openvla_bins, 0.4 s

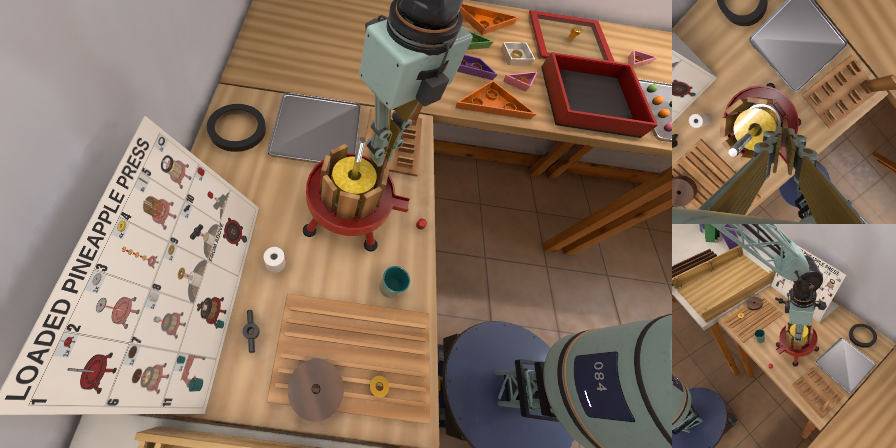R 89 -141 626, -8 44 89, 84 -45 30, 9. Base. Camera 680, 8 -44 -89

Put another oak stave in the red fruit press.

127 132 135 128 129 129 29 128 128 128
